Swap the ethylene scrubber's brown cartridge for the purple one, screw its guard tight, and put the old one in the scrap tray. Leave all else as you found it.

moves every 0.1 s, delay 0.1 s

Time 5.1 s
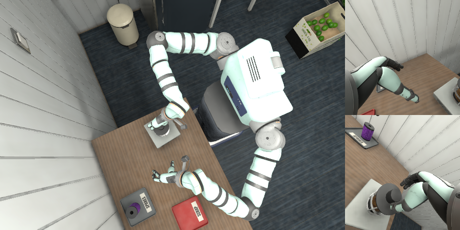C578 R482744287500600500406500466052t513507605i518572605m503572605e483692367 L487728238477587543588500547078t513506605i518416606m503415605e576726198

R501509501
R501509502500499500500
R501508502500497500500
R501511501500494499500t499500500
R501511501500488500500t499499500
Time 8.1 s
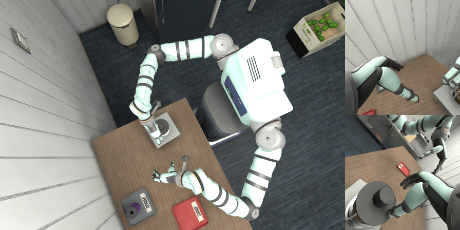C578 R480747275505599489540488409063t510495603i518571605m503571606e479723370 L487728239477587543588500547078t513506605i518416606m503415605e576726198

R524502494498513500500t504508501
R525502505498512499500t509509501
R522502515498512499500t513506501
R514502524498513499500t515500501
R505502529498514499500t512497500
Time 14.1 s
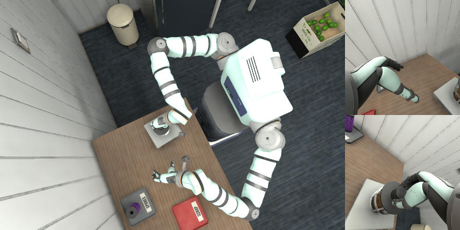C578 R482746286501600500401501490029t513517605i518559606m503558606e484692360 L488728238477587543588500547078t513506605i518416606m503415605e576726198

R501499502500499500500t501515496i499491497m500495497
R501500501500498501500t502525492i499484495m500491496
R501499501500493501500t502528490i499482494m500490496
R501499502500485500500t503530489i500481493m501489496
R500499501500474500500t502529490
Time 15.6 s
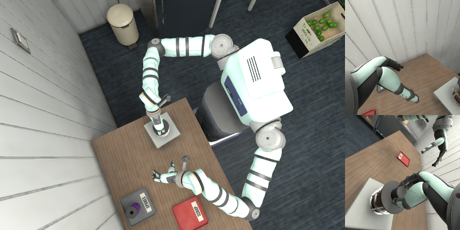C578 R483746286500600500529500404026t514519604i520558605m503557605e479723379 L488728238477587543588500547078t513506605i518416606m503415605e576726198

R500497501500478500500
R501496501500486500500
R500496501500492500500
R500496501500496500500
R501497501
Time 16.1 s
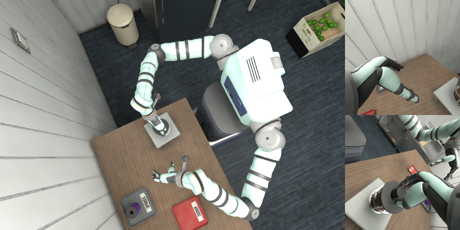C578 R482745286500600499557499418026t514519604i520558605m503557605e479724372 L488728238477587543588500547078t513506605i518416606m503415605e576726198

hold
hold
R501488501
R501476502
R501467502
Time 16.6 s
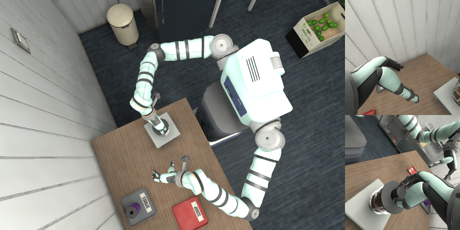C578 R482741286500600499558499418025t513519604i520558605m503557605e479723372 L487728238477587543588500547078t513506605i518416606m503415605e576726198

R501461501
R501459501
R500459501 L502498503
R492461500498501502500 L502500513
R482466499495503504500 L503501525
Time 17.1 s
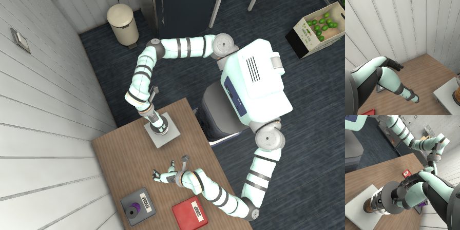C578 R482721286500600499557499418025t513519604i520558605m503557605e479709369 L488728239477587543588500547078t513506605i518416606m503415605e576726198

R470479498492506507500 L503502539499499500500
R460492497490508509500 L504503549
R455500496489508510500 L504504553500499500500
R455502495489508511500t504528490i497481494 L504506552500498500500e470498517
R458503495490508510500 L502512547e470504520
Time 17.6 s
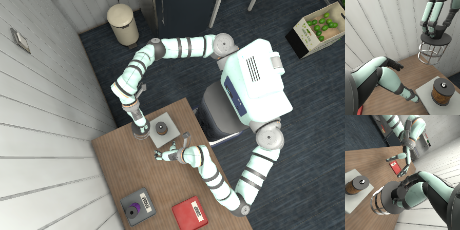C578 R461714283485597484548493412025t513519604i520558605m503557605e479706368 L489731263476587542587501549078t513506605i518416606m503415605e566723202

R462503496490507509500 L500518541e474509520
R471503496492506508500 L498519527
R481501497495504506500 L498516514501500500500
R492500499t501527491i499481494m502490497 L499509506
R499499500499501501500
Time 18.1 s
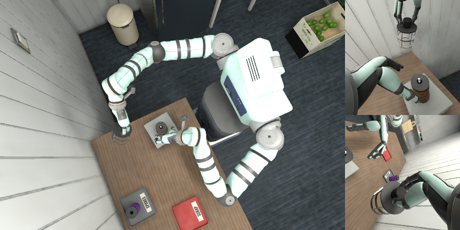C578 R444715281471592473540486409026t515519604i518558605m503556605e479711367 L488740278476587542587500550078t513506605i518416606m503415605e555727211

hold
Rt500525491i499483494
Rt500524492m500491497
Rt499523493i498484495
R502498499
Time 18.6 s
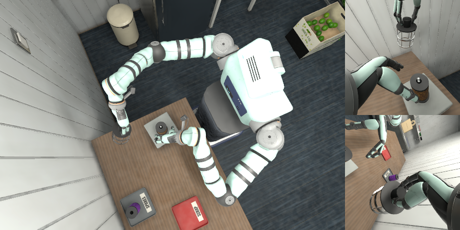C578 R444715281470592473540486409026t515518604i519557605m504557606e479711367 L488740279476587542587500550078t513506605i518416606m503415605e554728211

R503498499
L502498499
hold
hold
L501499501
L499504504500499500500t500495500i500501499m500505500
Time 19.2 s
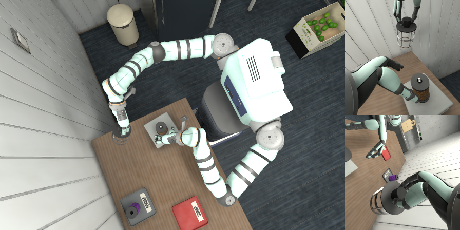C578 R444715280470592473540486409026t514518604i517558605m503557606e479711367 L488740278476587542587500550078t513506605i518416606m503415605e555727211

L497512508500498500500i500501499
L495520511500497500500
Rt500524492 L493524513500497500500t500497500i500498499m500505500
L494524514t500496500m500505500
L496520512500499500500t500496500m500505500
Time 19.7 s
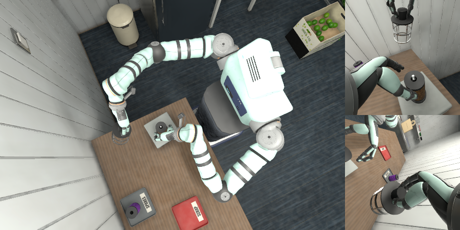C578 R444715280470592473540486409026t514518604i517558605m503557606e479711367 L485749282474587542585500553068t513501605i518421607m504420605e552733215

Rt500525492m501490496 L497515508t500496500i500492498m500505500
L499508505t500496500m500505500
L500503503t500496500m500505500
Lm500505500
L501499500500501500500t500496500m500505500
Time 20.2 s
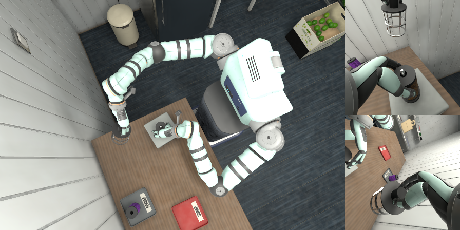C578 R444715280470592473540486409026t513518604i517558605m503557606e479711367 L483756286474587541584500554062t513495605i518414605m504428605e550738218

Lt500501500m500501500
Lt500491500i500506502m500502500
Lt501481498i500512503m500505499
L501498500500501500500t501474496i500517503m500508498
Lt501478497m500510498
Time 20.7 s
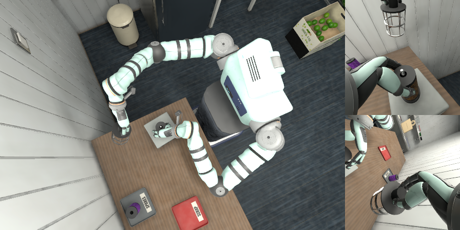C578 R444715280470592473540486409026t513518604i517558605m503557606e479711367 L483756286475587542585500553055t513491605i518418606m504429606e550738218

Lt501477495i500510500m500514497
L501499500500501500500i500506500
Li500504500
Lm501514497
L501497500
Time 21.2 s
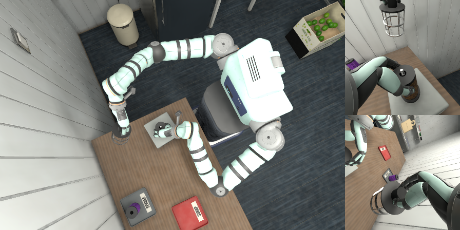C578 R444715280470592473540486409026t513518604i517558605m503557606e479711367 L483757286475587542586500551049t514490604i517427607m503429605e550738218

hold
L501490500
L501479500
L501468500t499477496
L501459500
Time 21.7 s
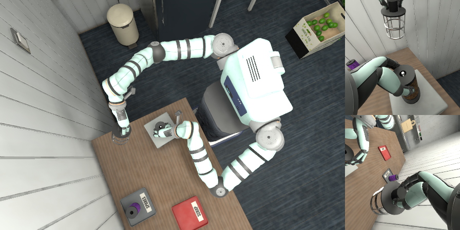C578 R444715280470592473540486409026t513518604i517558605m503557606e479711367 L483753286476587542586499551049t514490604i517427607m504429605e549735218

L501454500
L501453501
L503456495499499500500
L506462485500496500500
L510474473500492501500e513485486
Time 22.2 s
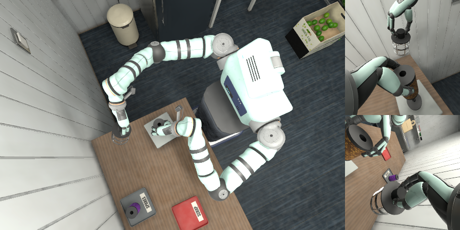C578 R444715280470592473540486409026t513518604i517558605m503557606e479711367 L483730285475588541585500552049t512489605i517427607m504429605e546718218

L515492460500489501500
L517505452500487500500
L517508450500486500500
L517509451499485500500
L516509452499485499500e533504481
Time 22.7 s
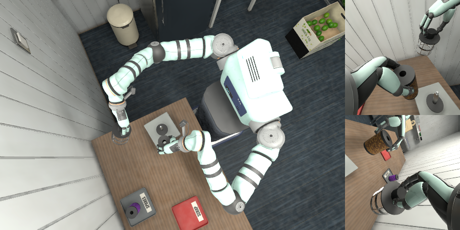C578 R444715280470592473540486409026t513518604i517558605m503557606e479711367 L490726264466587536573500569049t512489605i517427607m504428605e560713205

L516509452500485499500e534507483
L517510452500486500500
L518511452499486500500
L518511452499485500500
L518511453499485500500
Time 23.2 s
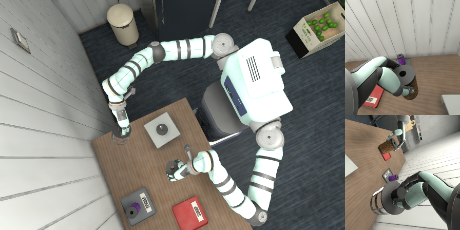C578 R444715280470592473540486409026t513518604i517558605m503557606e479711367 L498732236458587525551500586049t512489605i517427607m504428605e581715196

L518512454499486500500
L518512455500486499500
L518512454500486499500
L518513455499486500500
L519513455499486500500
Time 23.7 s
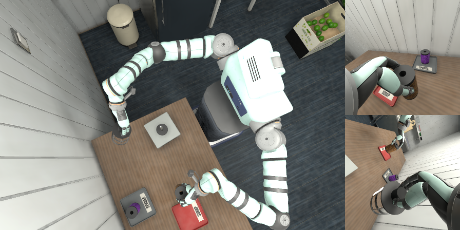C578 R444715280470592473540486409026t513518604i517558605m503557606e479711367 L508740209453587513526499596049t512489605i517427607m504428605e601713193

L519513455499486500500t502477496
L519514455499486500500
L518516458499486500500
L516519462500488500500
L512521473500491500500
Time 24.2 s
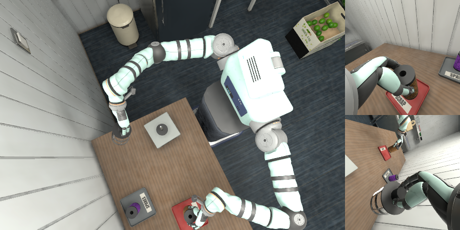C578 R444715280470592473540486409026t513518604i517558605m503557606e479711367 L518749183451587500500500600049t513489605i517427607m504428605e613710194

L507520487499495500500
L503514497
hold
R501498502
Rt499525492i499483495
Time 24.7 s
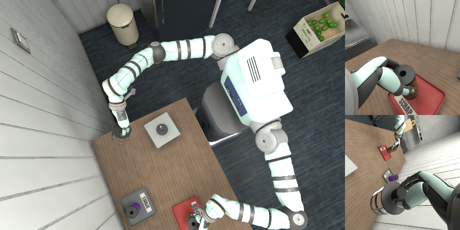C578 R444715280470592473540486409026t513518604i517558605m503557606e479711367 L521759175452587496492500600049t513489605i517427607m504428605e615712194

L501498502
L500503502
L499511502
L499516502501500499500
Rt502524493i500484495m502489496 L500518502
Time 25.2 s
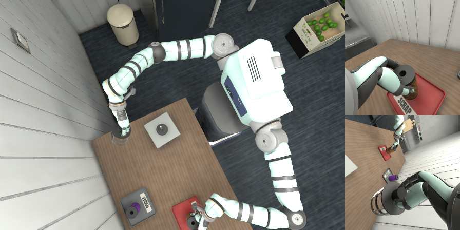C578 R444715280470592473540486409026t511518604i517557605m503557606e479711367 L521761175452587495492500600049t513489605i517427607m504428605e614714194

L500515502
L500510502
L501505502
Rt503523493i499485495m500490496
hold
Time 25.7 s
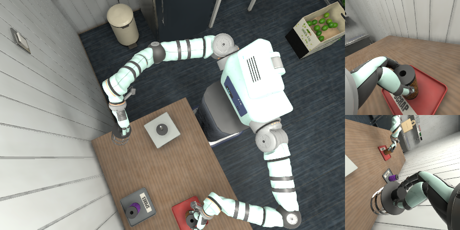C578 R444715280470592473540486409026t510518604i518557605m504557606e479711367 L521769175452588496492500600049t514489605i517426607m504428605e613718194

hold
Rt504524492
L501498501t499478496m500515498
hold
hold
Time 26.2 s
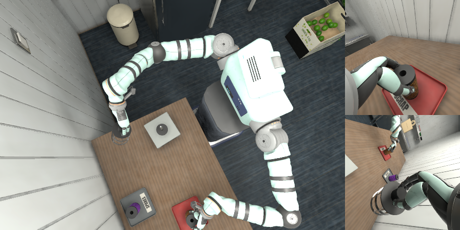C578 R444715280470592473540486409026t511518604i518557605m504557606e479711367 L521769176452588496492500600049t514489605i517426607m504428605e613718194

hold
Rt504528491i499483494 L500499501t500486498i500502500m500509499
Rt505529490i499482493m500489496 L500500501500499500500t500498500i500501500m500502500
Rt505530490 Lt500501500i500499500m500499500
Lt500501500i500498500m500498500
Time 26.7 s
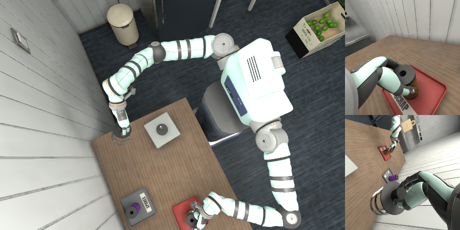C578 R444715280470592473540486409026t512518604i518557605m504556605e479711367 L521769176453588496491500600051t514491605i518426607m504428606e613719194

Lt500501500i500497500m500498500
Rt503529490 L502497501500499500500t500502500i500497500m500497500
Rt503528491i498483494m501490496 L506488502t500510500i500494499m500493500
Rt503527491m501491496 L511479502t499517499i500492498m500489500
L516470503t499513500i500491498
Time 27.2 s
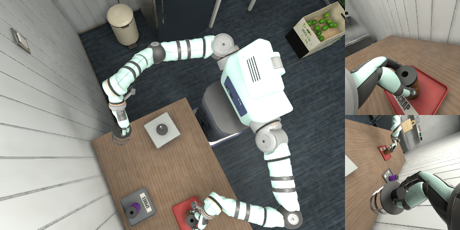C578 R444715280470592473540486409026t513517604i517557605m504556605e479711367 L522767176453588496490499599063t514497605i518420607m503422606e614717194

Rt503527492i500484495 L516465503i500493498
Rt502528491 L505464504500502501500i500495499
L490467505500503501500
L472479505500504502500
L458492505500505503500i500501500
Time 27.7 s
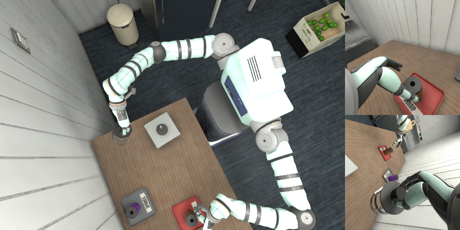C578 R444715280470591473540486409026t514517604i518557605m504556605e479711367 L523750177451587497493500600081t513507604i518412605m503415606e618706196

L452497505500505503500i500501500
L452497506500504503500i500501500
Rt501527491m500492497 L453496507499504503500i501500500
L453495507499505504500i500499499
L453496505499505504500
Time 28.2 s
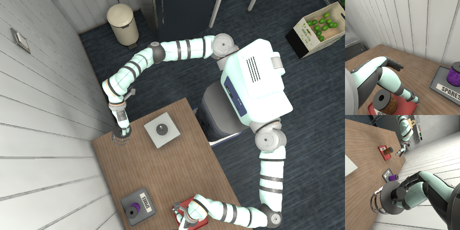C578 R444715280470592473540486409026t514517604i518557605m504556605e479711367 L496749179447585502502499600078t513507604i518417606m503415606e596721193

L452496504499505504500
L452497504499505504500
L453499504499504503500
L457505505499503503500
L463510505499503503500e467504518
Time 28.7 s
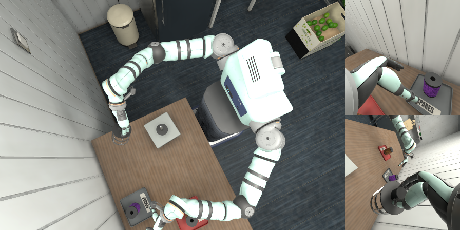C578 R444715280470592473540486409026t513517604i518557605m504556605e479711367 L469748181444582507511499599077t513507604i517419607m503415606e573728200

L474512504
L486512502
L495507501500500501500
hold
hold
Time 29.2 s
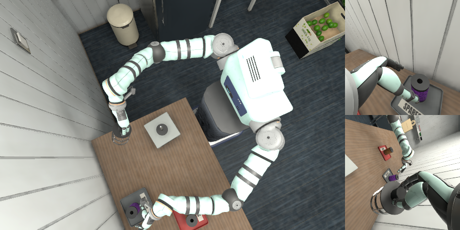C578 R444715280470592473540486409026t513517604i518557605m504556605e479711367 L459754182442581508513500599077t513507604i517419607m503415606e562730206

hold
hold
hold
L501498502
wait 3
L496507502500499500500t500494501i500499499m500504500
L489516503500498500500i500499499
L485522504500498500500t500494500i500498499
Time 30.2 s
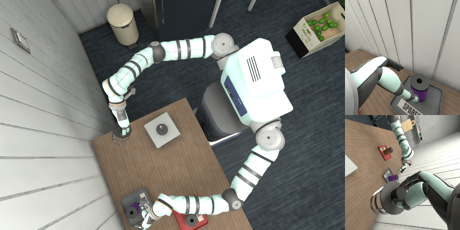C578 R444715280470592473540486409026t513517604i518557605m504556605e479711367 L458755183442581508513500599076t513506604i517419607m503415606e561730207

L484523504m500504500
L487520504499499500500t500497499m500504499
L490515503t500496500i501495499m500504500
L494509502t500495500i501492498m500505500
L497504502t500494500m500505500
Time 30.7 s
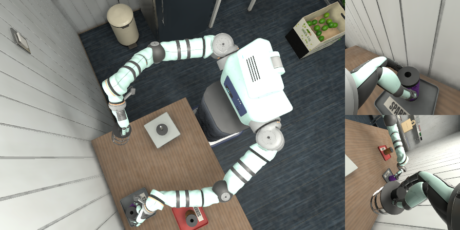C578 R444715280470592473540486409026t513517604i518557605m504556605e479711367 L450768184442581506511500599065t513498604i517420607m504422605e553734215

Lm500505500
Lt500495500m500505500
Lt500495500m500505500
L502498501500501500500t500499500m500501500
Lt500491500i499505502m500502500
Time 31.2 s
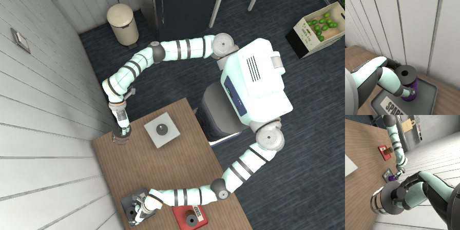C578 R444715280470592473540486409026t513517604i518557605m504556605e479711367 L448769184442581506511500599059t513493604i518413605m504428605e551735216

Lt501482498i499512503m500505499
L501498501500501501500t501474496i499516503m500509499
Lt501478496i500513502m500511498
L502498501t501478496i500511501m500514498
L502498501500501500500t501478495
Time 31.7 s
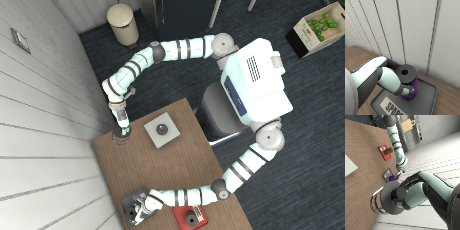C578 R444715280470592473540486409026t513517604i518557605m504556605e479711367 L448769184442581507512500599051t513488605i517422607m503427605e552735216

Lt501477495
Li500506501
hold
Rt501526492 L501494501
L501484501
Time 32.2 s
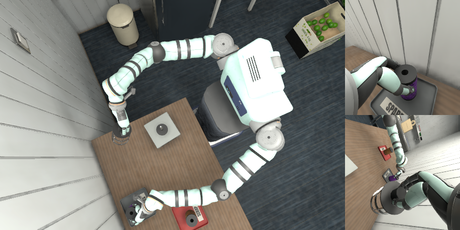C578 R444715280470592473540486409026t513517604i518557605m504556605e479711367 L448769184442581507513500599051t514488605i517422607m503428605e552735215

L502473503500501500500t500477495i500510501
L506463510500502500500e503486492
L510458519500504500500e507486489
L514464530500508500500i500507501e511491488
L517471539500510500500
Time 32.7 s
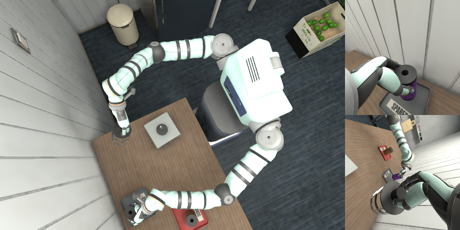C578 R444715280470592473540486409026t513517604i518557605m504556605e479711367 L451753190442581510518500598050t512488605i517424608m503428605e554730211

L519476544500511500500
L519478547501512499500
L519480548501512499500
L518480548500512500500
L518480548500512500500
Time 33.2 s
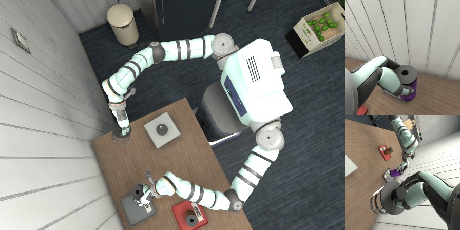C578 R444715280470592473540486409026t513517604i518557605m504556605e479711367 L460741214446581522538500592051t512489605i517423608m503428605e562728206

L518481548501512500500
L517481549501512500500
L516482549500512499500
L516483550500512499500
L516483550501513500500
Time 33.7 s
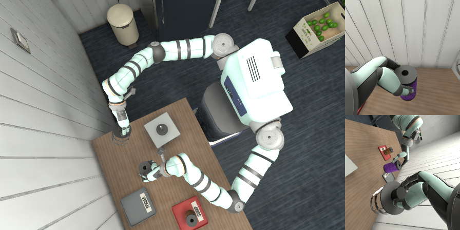C578 R444715280470592473540486409026t513517604i518557605m504556605e479711367 L469732241452581533557500582051t512489605i517423608m503428605e562724205

L515483550501513500500
L515484550500512500500
L515487550500511500500
L516491548500509499500
L516496546501506500500
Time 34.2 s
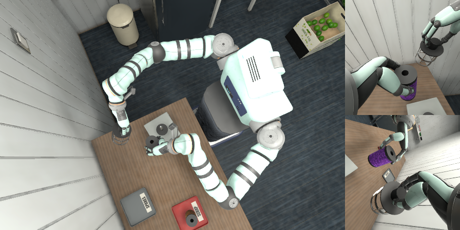C578 R444715280470592473540486409026t513517604i518557605m504556605e479711367 L477725268460581543574500568051t512489605i517423608m503428605e555719210

L515500542501504500500
L512502533
L509503523
L505501512
Rt503526492m501492498
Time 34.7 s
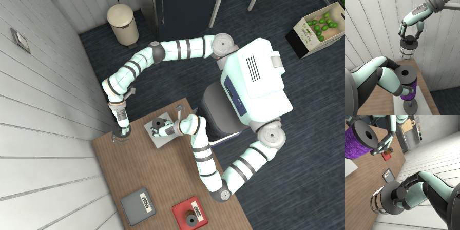C578 R444715280470592473540486409026t513517604i518557605m504556605e479711367 L483727286463581545577500564051t512489605i517423608m503428605e547715217

Lt503476495i499508500m501512498
hold
L502498500
hold
Rt502524493i499485495m500493497
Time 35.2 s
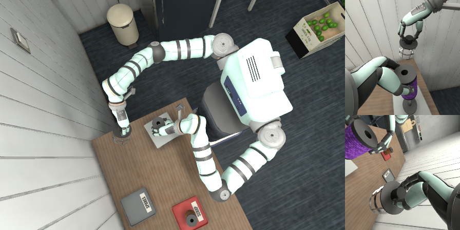C578 R444715280470592473540486409026t513518604i518557605m504556606e479711367 L483727287463581545577500564049t514488605i516425607m503428605e546715218

L502498500
hold
Lt500477495i501505501m501513498
Rt502526492i499484495m500492497
hold
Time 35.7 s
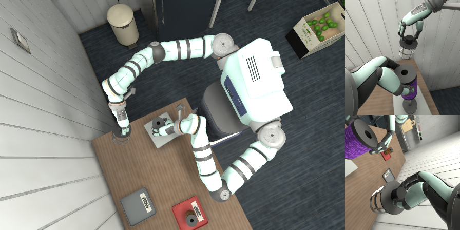C578 R444715280470592473540486409026t513517604i517557605m504556606e479711367 L483727286463581545577500564049t514488605i517425607m503427606e546715217

Rt503530490i500482494m500491497 L503500500498500500500
Ri500481493 L505504501496500499500
L505508501497500499500
Rt503528491i499482494 L503512501
Rt502527491i499483494 L502515500
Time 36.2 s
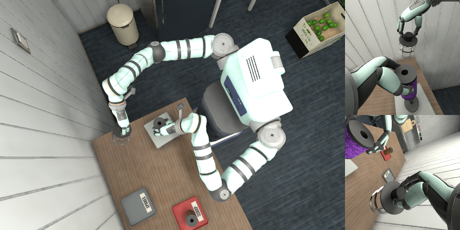C578 R444715280470592473540486409026t513518604i518557605m503556606e479711367 L484730286464583542577501564050t513488605i517424607m504427606e546715218

Rt502526492m501492497 L501517500
Rt502525492i499484494 L501519500
L502523500
Ri499484495 L502526500
L502528500
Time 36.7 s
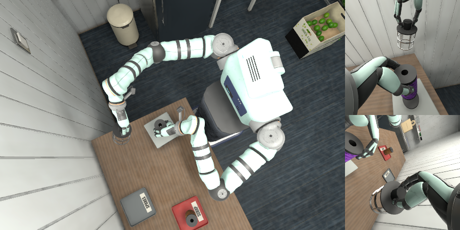C578 R444715280470592473540486409026t513518604i517557605m504556606e479711367 L484742286464583542577501564050t513488605i517424607m504427606e547723217

Rt502527491i499483494 L501527500
L501524501
L502518500
L502510500
L501504500
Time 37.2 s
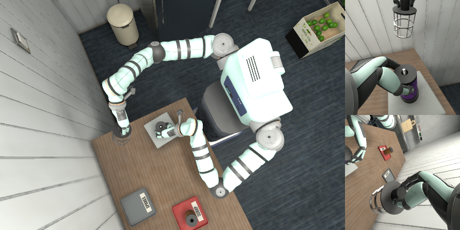C578 R444715280470592473540486409026t513518604i516557605m504556606e479711367 L484756286464583542577501564050t513488605i517424607m504427606e550734217

L501500500
hold
L501500501499500500500
hold
hold
L501498500
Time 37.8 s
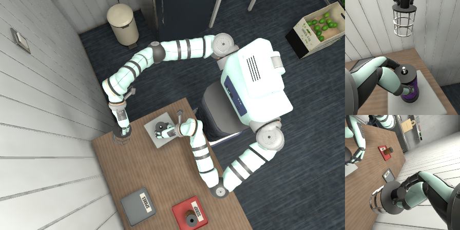C578 R444715280470592473540486409026t513518604i516557605m504556606e479711367 L484756286464583542577502564050t514488605i517424607m504427606e550735217

hold
hold
Lt499478495
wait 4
L501499501t499484497i500504500m500510498
L502500501t500495500i500501500m500503500
L502500501500499500500t500501500i500499500m500499500
Lt500502500i500498500m500499500
Lt500502500i500498500m500498500
L502497500t500502500i500498500m500498500
